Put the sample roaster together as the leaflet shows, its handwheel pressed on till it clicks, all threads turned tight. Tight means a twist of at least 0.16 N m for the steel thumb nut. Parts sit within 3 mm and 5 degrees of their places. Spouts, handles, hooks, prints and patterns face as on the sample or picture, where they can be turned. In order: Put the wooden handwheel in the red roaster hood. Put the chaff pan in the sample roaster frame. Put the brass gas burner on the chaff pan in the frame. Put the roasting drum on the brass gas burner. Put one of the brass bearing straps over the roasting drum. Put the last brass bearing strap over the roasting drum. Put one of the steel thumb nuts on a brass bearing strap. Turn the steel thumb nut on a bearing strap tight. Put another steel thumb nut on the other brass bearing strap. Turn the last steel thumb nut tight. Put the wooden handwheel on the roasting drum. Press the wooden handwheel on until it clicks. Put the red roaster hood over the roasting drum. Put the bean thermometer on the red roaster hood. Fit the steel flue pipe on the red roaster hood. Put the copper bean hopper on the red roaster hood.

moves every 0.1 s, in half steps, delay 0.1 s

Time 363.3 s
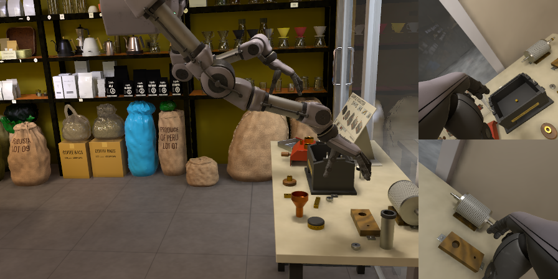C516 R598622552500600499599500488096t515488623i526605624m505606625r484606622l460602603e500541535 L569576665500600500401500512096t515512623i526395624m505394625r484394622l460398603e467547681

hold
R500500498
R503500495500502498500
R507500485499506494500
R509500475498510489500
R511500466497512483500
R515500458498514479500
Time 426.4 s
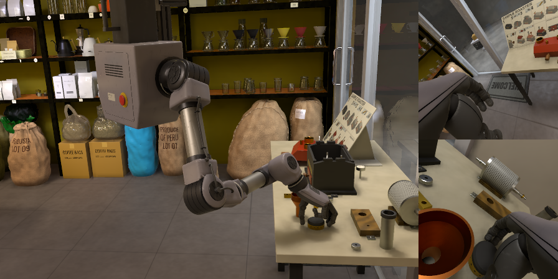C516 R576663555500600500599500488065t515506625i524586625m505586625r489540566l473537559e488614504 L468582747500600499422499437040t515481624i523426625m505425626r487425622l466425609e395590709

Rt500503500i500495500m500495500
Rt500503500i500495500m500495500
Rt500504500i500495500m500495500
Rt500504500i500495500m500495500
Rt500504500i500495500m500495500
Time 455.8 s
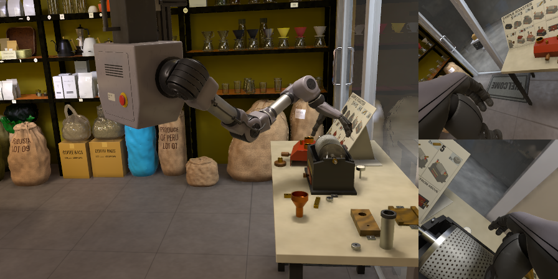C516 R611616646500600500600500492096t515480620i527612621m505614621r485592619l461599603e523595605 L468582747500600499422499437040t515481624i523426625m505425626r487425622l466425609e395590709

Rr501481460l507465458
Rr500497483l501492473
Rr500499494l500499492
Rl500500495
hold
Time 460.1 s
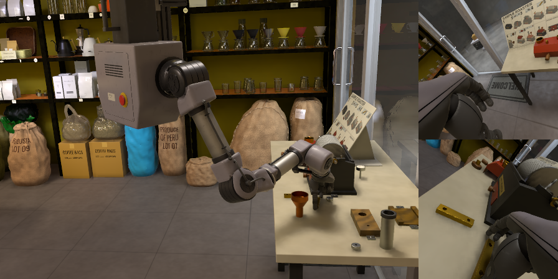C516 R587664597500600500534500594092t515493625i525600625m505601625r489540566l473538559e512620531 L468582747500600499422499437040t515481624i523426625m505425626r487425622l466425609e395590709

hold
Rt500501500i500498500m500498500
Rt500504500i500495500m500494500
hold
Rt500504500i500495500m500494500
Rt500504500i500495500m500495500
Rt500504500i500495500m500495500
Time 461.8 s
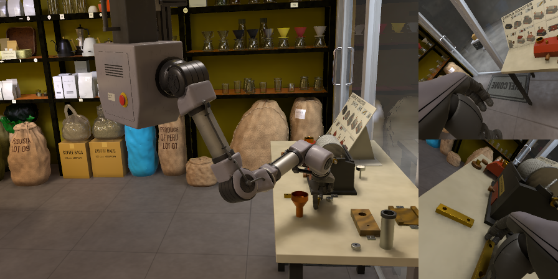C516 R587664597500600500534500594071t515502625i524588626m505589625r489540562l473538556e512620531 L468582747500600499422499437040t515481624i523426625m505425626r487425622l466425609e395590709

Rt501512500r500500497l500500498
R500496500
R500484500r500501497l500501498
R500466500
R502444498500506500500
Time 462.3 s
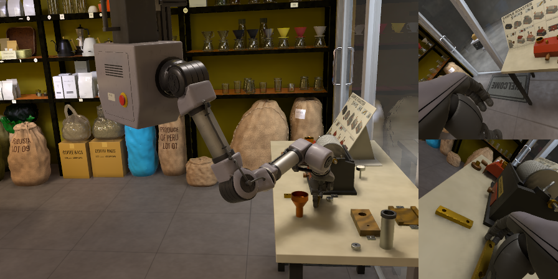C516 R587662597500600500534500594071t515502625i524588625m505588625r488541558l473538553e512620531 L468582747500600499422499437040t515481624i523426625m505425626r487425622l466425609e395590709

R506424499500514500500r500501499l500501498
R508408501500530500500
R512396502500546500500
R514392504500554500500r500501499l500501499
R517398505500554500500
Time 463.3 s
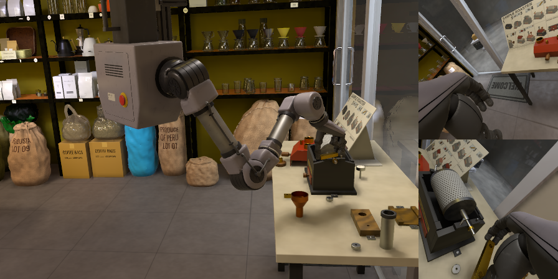C516 R598619599500600501593500537071t515502625i524587625m505588625r488543556l472540551e521618549 L468582746500600499422499437040t515481624i523426625m505425626r487425622l466425609e395590709

R551500547498560500500
R540502569498550500500
R529502586498540500500
R516504581498524500500
R507504560498510500500
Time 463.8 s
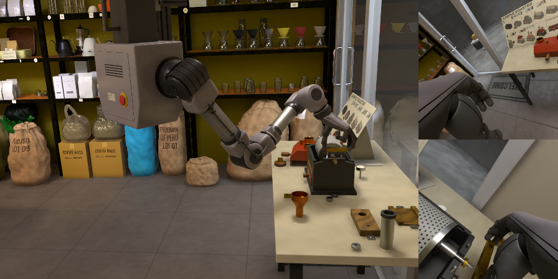C516 R609619615499600501600501490071t515502625i524587625m505588625r488543556l472540551e522612581 L468582747500600499422499437040t515481624i523426625m505425626r487425622l466425609e395591709

R501504531
hold
hold
hold
R500502500
R500508500502498500500
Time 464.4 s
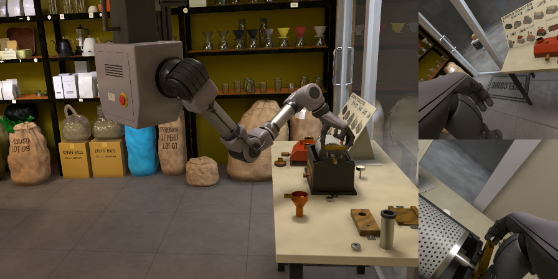C516 R609620621499600500599501488071t515502625i524587625m505588625r488543556l472540551e522608589 L468582747500600499422499437040t515481624i523426625m505425626r487425622l466425609e395590709

R500510502
R500510502502498498500
R500512502
R498512500
R500510500
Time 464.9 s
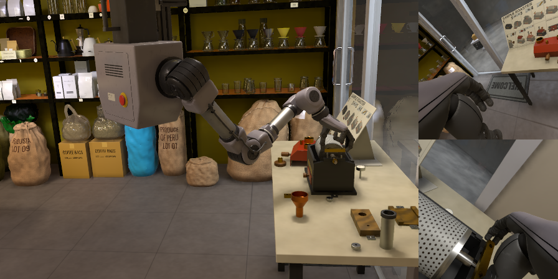C516 R609623621500600502599500490071t515502625i524587625m505588625r488543556l472540551e521610587 L468582747500600499422499437040t515481624i523426625m505425626r487425622l466425609e395590709

R500510500
R500512500
R500512500
R500510500
R500510500
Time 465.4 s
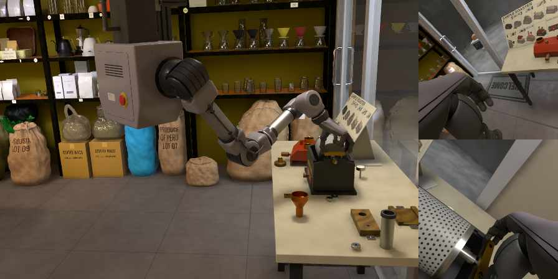C516 R609626621500600502599500490071t515502625i524587625m505588625r488543556l472540551e520611587 L468582747500600499422499437040t515481624i523426625m505425626r487425622l466425609e395590709

R500510500
R500510500
R500510500
R500512500
hold
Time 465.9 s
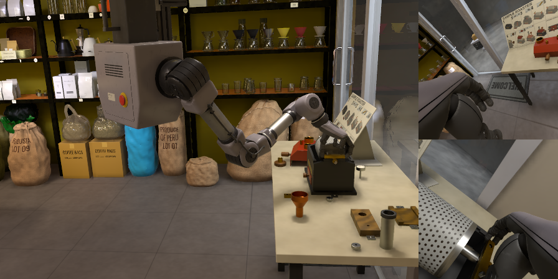C516 R609629621500600502599500490071t515502625i524587625m505588625r488543556l472540551e519611586 L468582747500600499422499437040t515481624i523426625m505425626r487425622l466425609e395590709

hold
R500504500t500510501i500496501m500495500
Rt500504500i500498500m500498500
R500502500t500499500i500501500m500501500
hold
Ri500501500m500501500
Rt500499500i500501500m500501500
Rt500498500i500503500m500502500
Rt500494500i501507500m500507500r500499502l500499502
Ri501509500m500508500r500499505l501498505
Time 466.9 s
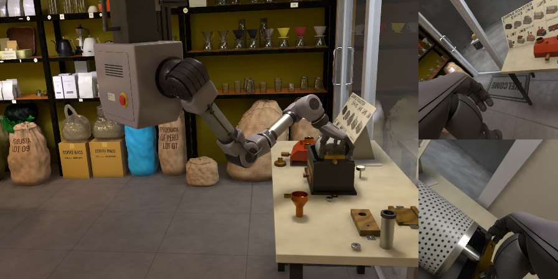C516 R609629621500600502599500490077t515498624i524590625m505591625r488543556l472540551e519612586 L468582747500600499422499437040t515481624i523426625m505425626r487425622l466425609e395590709

Rt500497500r500497506l501498506
Rr500498506l500498505
R500498500t500501500r500499505l500499504
hold
R500496500r500500502l500500502
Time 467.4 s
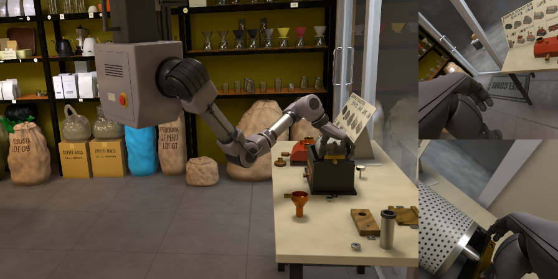C516 R609629621500600502599500490088t515495624i525598625m505598625r489540564l473537558e519612586 L468582747500600499422499437040t515481624i523426625m505425626r487425622l466425609e395590709

hold
Rr500500501
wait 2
R500482500
R500462500
R498448498
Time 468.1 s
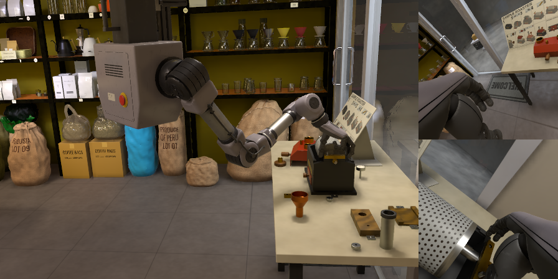C516 R609627621500600502599500490088t515495624i525598625m505598625r489540566l473537559e519611586 L468582747500600499422499437040t515481624i523426625m505425626r487425622l466425609e395590709

R489442490
R465454468
R440470444500502502500
R429482436
R434484441498502502500
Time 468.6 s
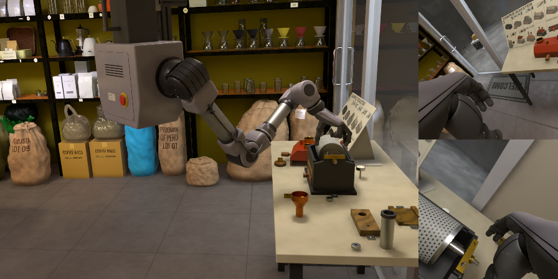C516 R602615615500600502599500489088t515495624i525598625m505598625r489540566l473537559e518612585 L468582747500600499422499437040t515481624i523426625m505425626r487425622l466425609e395590709

R448486455
R464490470
R482496485
hold
hold
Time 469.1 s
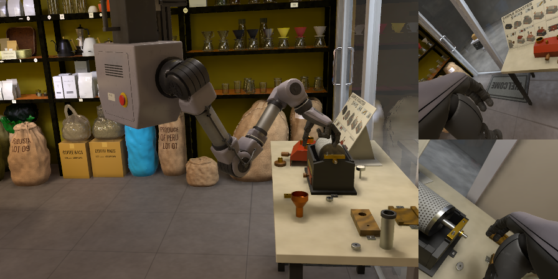C516 R590612604500600501599500488088t515495624i525598625m505598625r489540566l473537559e512618580 L468582747500600499422499437040t515481624i523426625m505425626r487425622l466425609e395590709

hold
B503504502
B511513506
R499500504 B520525512
B526533516
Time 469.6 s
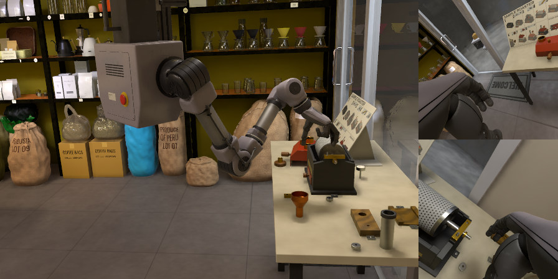C516 R589612609499600501599501489088t515495624i525598625m505598625r489540566l473537559e512618583 L466582751500600499423499437040t515481624i523426625m505425626r487425622l466425609e394590712

B525532516
B518523511
B508511505
hold
hold
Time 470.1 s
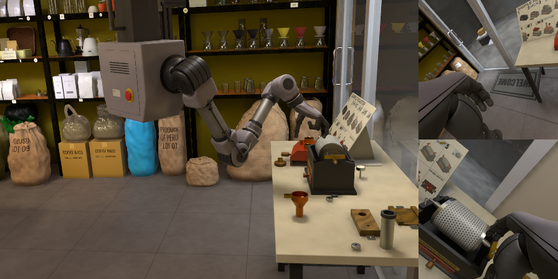C516 R588612633499600501600501493088t515495624i525598625m505598625r489540566l473537559e512618604 L459581769500600499425499433040t515481624i523426625m505425626r487425622l466425609e388590727

hold
hold
hold
hold
R486512489t500498500i500502500m500502500
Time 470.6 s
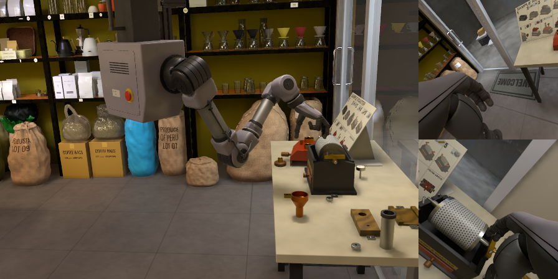C516 R588612632499600501600501493088t515495624i525598625m505598625r489540566l473537559e512618603 L459582768500600499425499433040t515481624i523426625m505425626r487425622l466425609e388590727

R470526479
R450542465500502500500
R440548455
R439554452
R441562451498502500500
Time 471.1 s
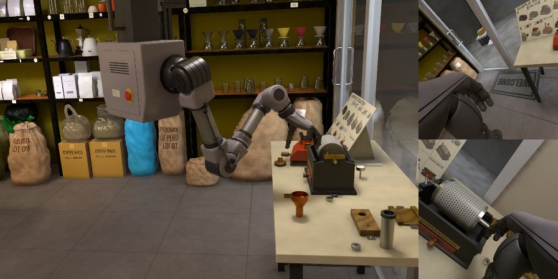C516 R577621623500600501600500492092t515493624i525600625m505600625r489540566l473537559e501624596 L459582768500600499425499433040t515481624i523426625m505425626r487425622l466425609e388590727

R459574454
R477584464498502500500
R493590476
R501588488500502500500
R503570497
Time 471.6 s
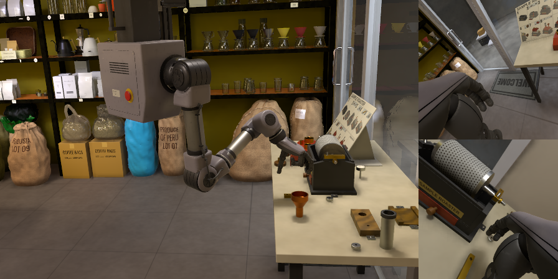C516 R569643614500600500600500491092t515493624i525600625m505600625r489540566l473537559e483629579 L459582768500600499425499433040t515481624i523426625m505425626r487425622l466425609e388590727

R502548498
R502524498
hold
R500500500
hold
R500502502
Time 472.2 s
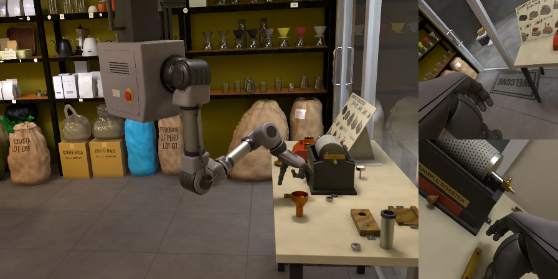C516 R569652613500600500600500490092t515493624i525600625m505600625r489540566l473537559e480629574 L459582768500600499425499433040t515481624i523426625m505425626r487425622l466425609e388590727

R500518500
R500536500
R498544500
R500544500
R500536500
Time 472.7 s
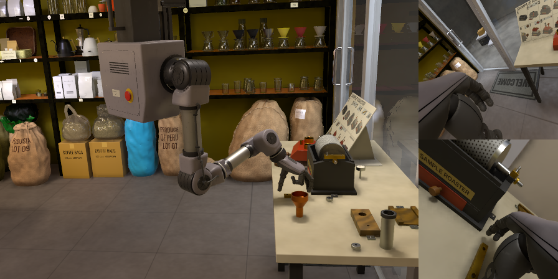C516 R569659613500600500600500490092t515493624i525600625m505600625r489540566l473537559e478629573 L459582768500600499425499433040t515481624i523426625m505425626r487425622l466425609e388590727

R500526500
R500514500
hold
hold
Rt500502500i500498500m500498500
Rt500505500i500495500m500494500
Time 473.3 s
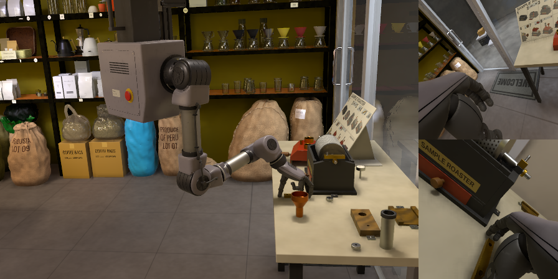C516 R569664613500600500600500490092t515493624i525600625m505600625r489540566l473537559e477629572 L459582768500600499425499433040t515481624i523426625m505425626r487425622l466425609e388590727

Ri500495500
Rt500504500i500495500m500494500
Rt500504500i500495500m500494500
Rt500504500i500495500m500495500
Rt500504500i500495500m500495500
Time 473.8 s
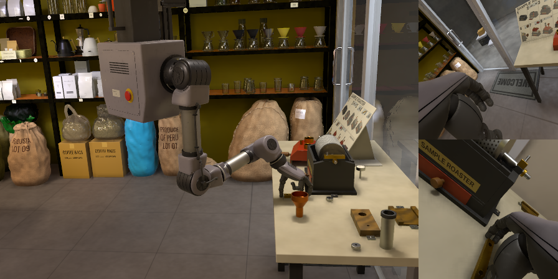C516 R569664613500600500600500490076t515500625i525592625m505591625r489540566l473537559e477629572 L459582768500600499425499433040t515481624i523426625m505425626r487425622l466425609e388590727

Rt500504500i500495500m500495500
Rt500501500i500499500m500499500
Rt500506500i500498500m500498500r500500499l500500499
Rt500511501i500497500m500496500r500500497l500500498
Rt500514501i500495501m500495500l500500497
Rm500494500r500500497
Rt501513500i499492500m500493499r500500497l500500498
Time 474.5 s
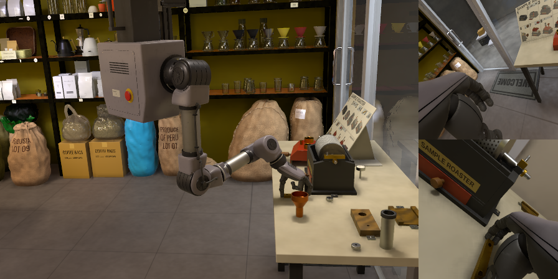C516 R569664613500600500600500490071t515503625i524590626m505589625r489540563l473537557e477629572 L459582768500600499425499433040t515481624i523426625m505425626r487425622l466425609e388590727

Rm500492499l500500498
Rr500500497l500500498
Rr500501497l500500498
R500498500
R500484500i500494500r500501498l500501498
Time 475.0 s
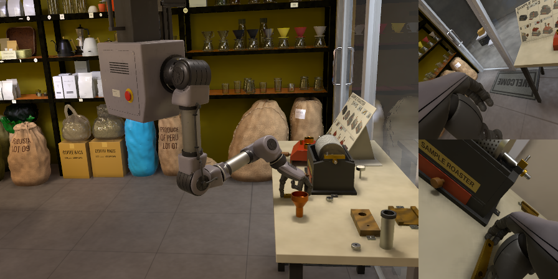C516 R569664613500600500600500490071t514502624i524588625m505588625r488541559l473537554e477629572 L459582768500600499425499433040t515481624i523426625m505425626r487425622l466425609e388590727

R500468500
R500448500t502514500r500501498l500501498
R500430500
R502412500
R502396502r500501499l500501499
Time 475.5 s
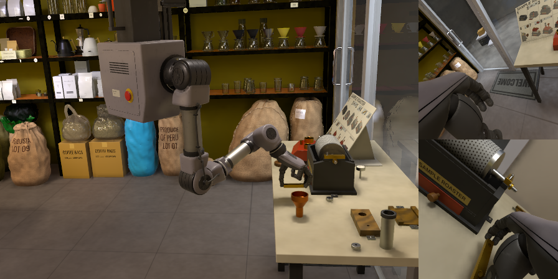C516 R569651613500600500600500490071t515503624i524589625m505588625r488542556l473539552e479629573 L459582768500600499425499433040t515481624i523426625m505425626r487425622l466425609e388590727

R500394500
R500394500
R503396503
R508398510
R516416522
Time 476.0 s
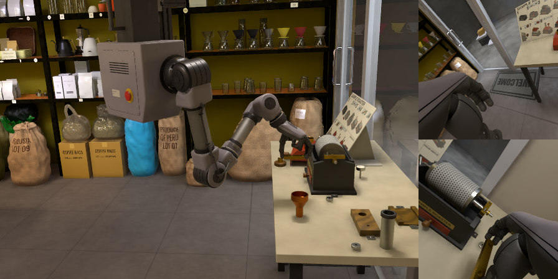C516 R570623614501600500600500490071t515503624i524589625m505588625r488543555l472539551e491628584 L459582768500600499425499433040t515481624i523426625m505425626r487425622l466425609e388590727

R525434536
R538458553
R549474568500502500500
R557488579500502500500
R560496584t500513500l500501500
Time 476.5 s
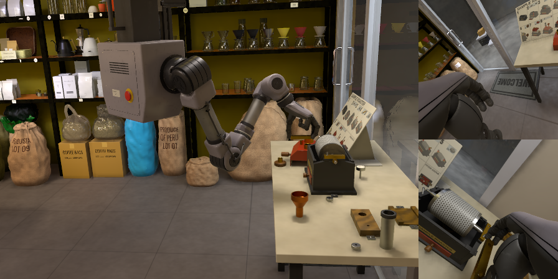C516 R579609627500600500599500489071t515503624i524589625m505588625r488543555l472539551e505620603 L459582768500600499425499433040t515481624i523426625m505425626r487425622l466425609e388591727

R562500585
R564502585
R563500589
R561500589
R563500589
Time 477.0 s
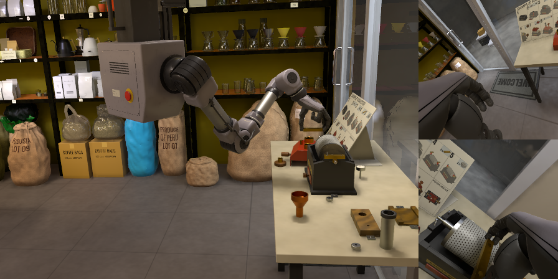C516 R596609651499600499599501489071t515503624i524589625m505588625r488543555l472540551e515609618 L459582768500600499425499433040t515481624i523426625m505425626r487425622l466425609e388591727

R565502587
R565502587502502498500
R560504584
R548522565
R530542543
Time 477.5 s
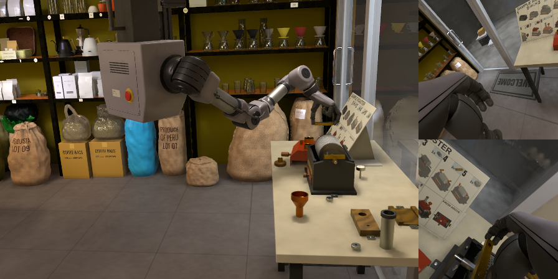C516 R613610674499600499599501489071t515503624i524589625m505588625r488543555l472540551e526590630 L459582768500600499425500433040t515481624i523426625m505425626r487425622l466425609e388590727

R514552519
R505546507
R502530500500500498500
hold
hold
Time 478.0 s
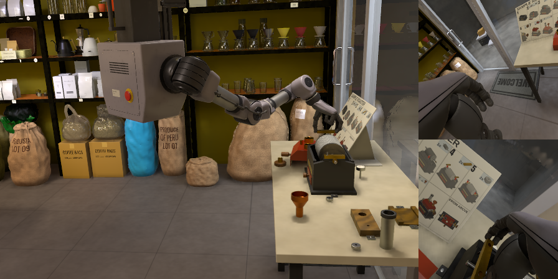C516 R616620678500600500599500489071t515503624i524589625m505588625r488543555l472540551e528586631 L459582768500600499425499433040t515481624i523426625m505425626r487425622l466425609e388590727

hold
R498504500
R498508500500502500500
R498510500500504498500
R500510500
R500512500
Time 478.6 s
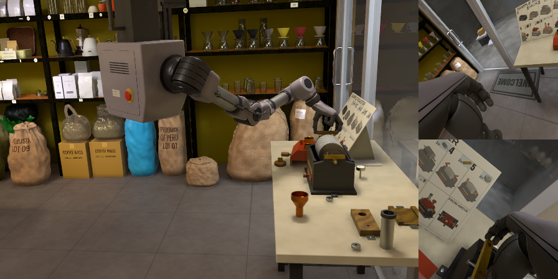C516 R616621678501600500599499487071t515503624i524589625m505588625r488543555l472540551e528587631 L459582768500600499425499433040t515481624i523426625m505425626r487425622l466425609e388590727

R500510500
R500510500
R500510500
R500510500
R500510500
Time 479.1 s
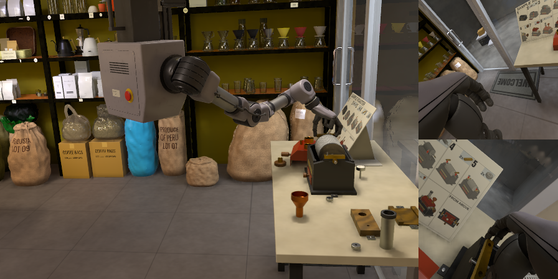C516 R616624678501600500599499487071t515503624i524589625m505588625r488543555l472540551e527588631 L459582768500600499425499433040t515481624i523426625m505425626r487425622l466425609e388590727

R500512500
R502512500
R502510502
R500508502
R500510502
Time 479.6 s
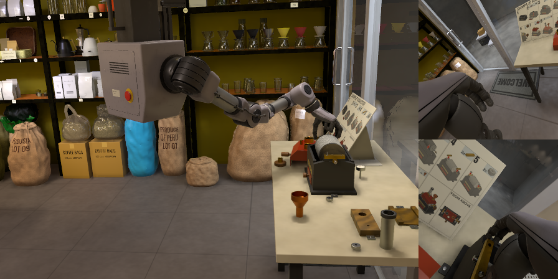C516 R616628678501600500599499487071t515502624i524589625m505588625r488543555l472540551e527588631 L459582768500600499425499433040t515481624i523426625m505425626r487425622l466425609e388590727

R500510500
R500504500
hold
Rt502514500
hold
Rt501508501i500496501m500496500
Rt500501500i500499500m500499500
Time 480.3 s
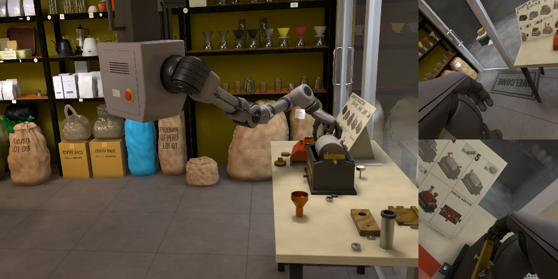C516 R616629678501600500599499487072t515502624i524589626m505588625r488543555l472540551e527588630 L459582768500600499425499433040t515481624i523426625m505425626r487425622l466425609e388590727

Rt500499500i500501500m500501500
hold
R500500500t500499500i500501500m500501500
Ri500501500m500501500
Rt500496500i500504500m500504500
Rt500494500i501508500m500509500r500498504l500498503
Rt500495500m500507500r500497506l501498505
Rt500499500r500497507l501498506
